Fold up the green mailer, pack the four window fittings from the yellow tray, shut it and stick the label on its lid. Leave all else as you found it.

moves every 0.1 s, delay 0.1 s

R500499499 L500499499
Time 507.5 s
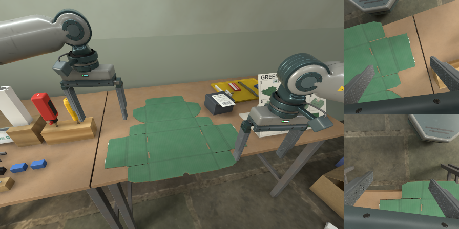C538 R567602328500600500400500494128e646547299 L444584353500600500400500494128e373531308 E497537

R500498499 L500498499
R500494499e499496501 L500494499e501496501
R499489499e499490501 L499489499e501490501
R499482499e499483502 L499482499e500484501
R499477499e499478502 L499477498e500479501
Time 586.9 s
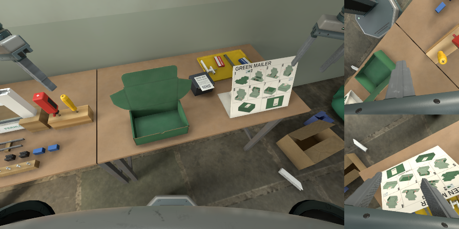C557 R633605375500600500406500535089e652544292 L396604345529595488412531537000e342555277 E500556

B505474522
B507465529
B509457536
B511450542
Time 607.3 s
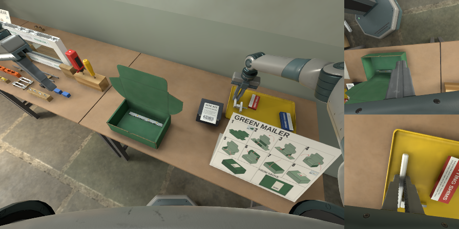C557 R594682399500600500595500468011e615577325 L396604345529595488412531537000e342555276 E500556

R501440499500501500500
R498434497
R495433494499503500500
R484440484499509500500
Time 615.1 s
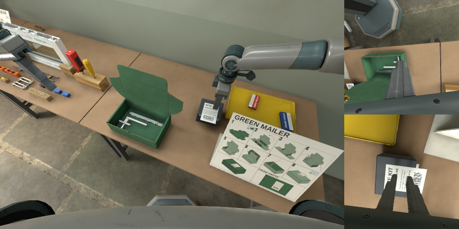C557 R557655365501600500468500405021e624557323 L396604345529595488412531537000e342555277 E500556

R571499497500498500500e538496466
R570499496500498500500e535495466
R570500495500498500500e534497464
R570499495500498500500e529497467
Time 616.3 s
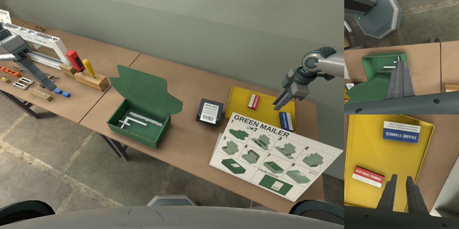C557 R628654363500600500475500403021e654555288 L396604345529595488412531537000e342555277 E500556

R547498496
hold
R507499498
hold
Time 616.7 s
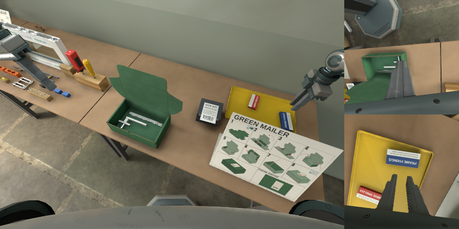C557 R646654363500600500476500403021e656555284 L396604346528595488412531537000e341555277 E500556

hold
R503511498500500500540
R507522497500500500540
R511531496500500500540
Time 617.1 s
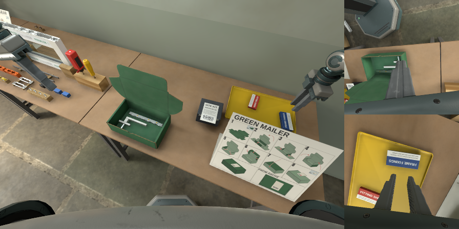C557 R646654362500600500476500403042e657555284 L396604346528595488412531537000e342555277 E500556

R512533497501500500540
R511533496501500500540
R510533496501500500531e494513509
R508534497
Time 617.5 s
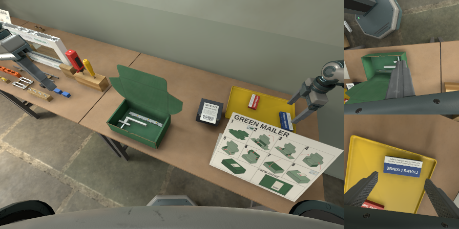C557 R650666361500600500476500403106e655560285 L396604345528595488412531537000e342555277 E500556

R507534498
R505535498
R502533499
R500523499
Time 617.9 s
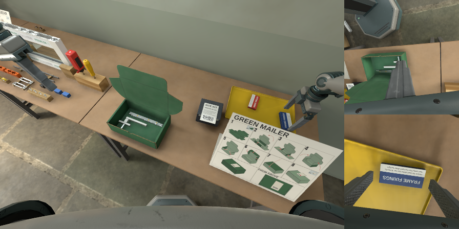C557 R653678361500600500476500403128e653566288 L396604345528595488412531537000e342556277 E500556

hold
hold
hold
R500499498500500500460
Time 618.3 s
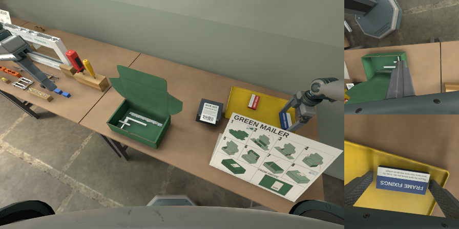C557 R653685361500600500476500403128e651569290 L396604345528595488412531537000e342556277 E500556

R500499499500500500460
R500499499500500500460
R500499499500500500490
R500496499500500500490
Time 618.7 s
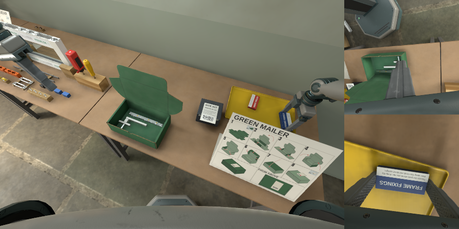C557 R653685361500600500476500403109e651569290 L396604345528595488412531537000e342556277 E500556

R500484499500500500490
R500467499500501500500
R499449499500504500500e510474490
R499437499500508500500
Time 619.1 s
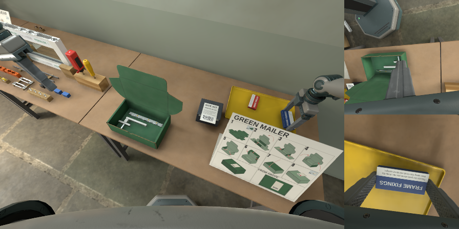C557 R653678361500600500476500403109e653567288 L396604345528595488412531537000e341555277 E500556

R499431499500512500500
R500428499499515500500
R499427499499516500500
R498427500499516500500e506476490
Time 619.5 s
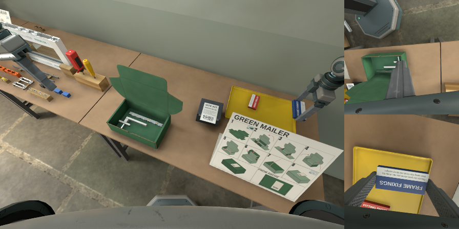C557 R653655361500600500462501407109e657557282 L396604345528595488412531537000e342555277 E500556

R494427499500517500500e504476490
R487429500500518500500e502478495
R474436500500520500500e499480501
R460445501499521500500
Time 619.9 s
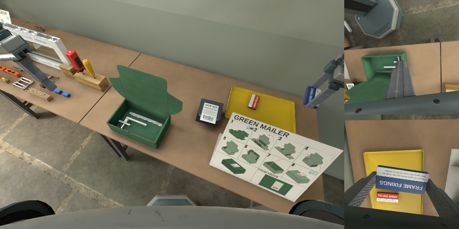C557 R650631361501600501444501417109e659549277 L396604345528595488412531537000e341555277 E500556

R446459503499521500500
R436472503499520501500
R430485503500518501500
R428493503500517501500e485493530
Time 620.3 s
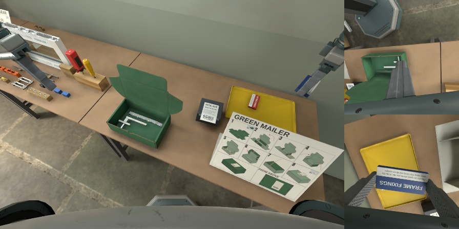C557 R632617362501600500425501433109e658543280 L396603346528595488412531537000e342555277 E500556

R428498503500516501500e482491533
R427499503500516501500
R427500503500516501500
R428499503500516500500
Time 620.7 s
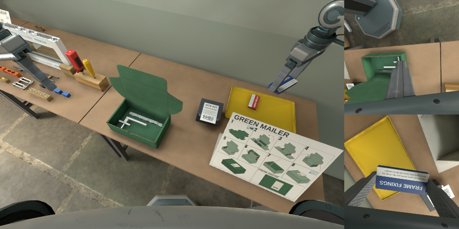C557 R608617364501600500414501449109e653541290 L396604345528595488412531537000e342555277 E500556

R428499503500516501500
R429499503500516501500e467494542
R429499503500516501500e464493542
R429499503500516500500e460491542
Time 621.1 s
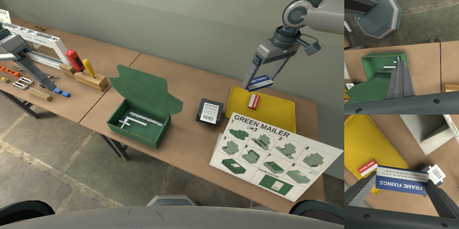C557 R583617365501600500406501467109e644539303 L396604345528595488412531537000e342556277 E500556

R428499501500516500500e458495541
R428499498501517501500e457495538
R429498491501517501500e457496535
R432499483500517501500e458495531
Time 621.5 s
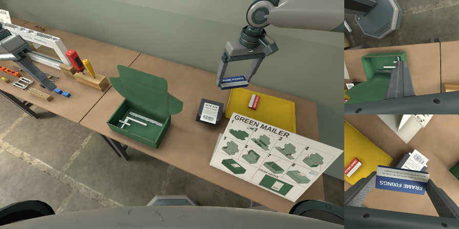C557 R558617365501600500401501486109e630537317 L396604345528595488412531537000e342555277 E500556

R436499472500517501500e460496527
R440499463500518501500e462494523
R446499455500518501500
R451499449500517501500
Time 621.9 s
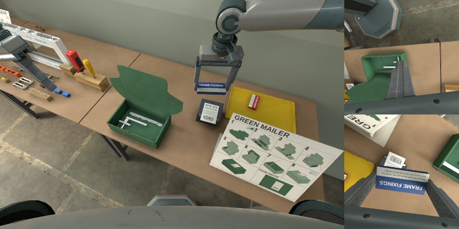C557 R536617356501600500400501507109e616534326 L396605345529595488412531537000e342555277 E500556

R454500445500516501500
R455501445500516500500
R452507450499515500500
R448514458499514500500e444506522
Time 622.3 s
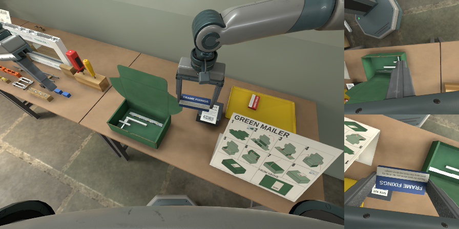C557 R520618338501600501404501527109e604532333 L396604345529595488412531537000e342555277 E500556

R445524473499511501500e440514521
R444532487500508501500e440522519
R446539502e441529515
R448543512
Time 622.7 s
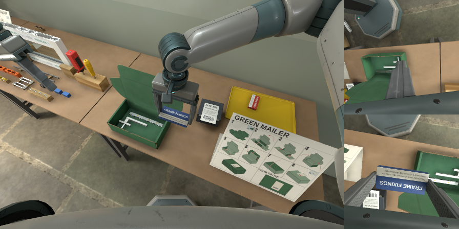C557 R501627330501600500408501539109e584536340 L396605345529595488412531537000e342555277 E500556

R450545519
R451545521
R451546522
R452546521
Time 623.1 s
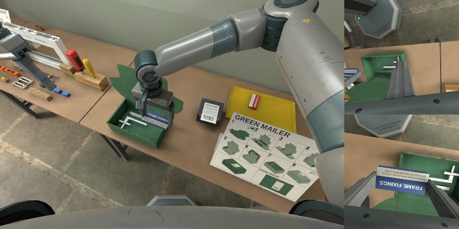C557 R483642335501600499408501539109e565547343 L396604345529595488412531537000e342555277 E500556

R457549519e455537496
R466553516e461540493
R478557511e471541492
R489559507e480542491
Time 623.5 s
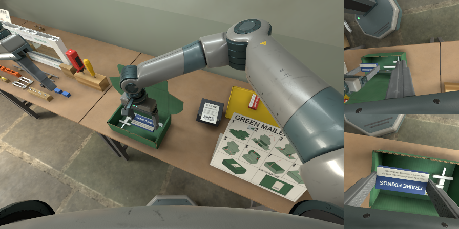C557 R469660342501600499408501539109e549561342 L397604345529595488412531537000e343556277 E500556

R498556503e487540491
R501549501e491533492
R502540501
R502531500
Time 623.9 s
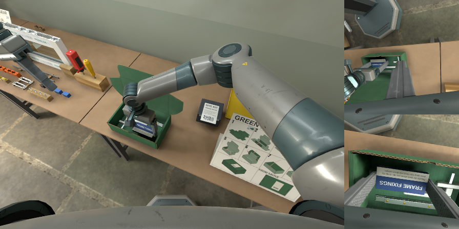C557 R466679343501600500408501539109e544574339 L397604345528595488412531537000e343555277 E500556

R502517500
hold
R501501499
hold
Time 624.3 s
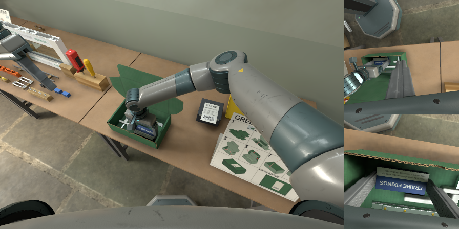C557 R467684343500600500408500539109e543579338 L397604345529595488412531537000e343555277 E500556

hold
R501501499500500500510
hold
hold
hold
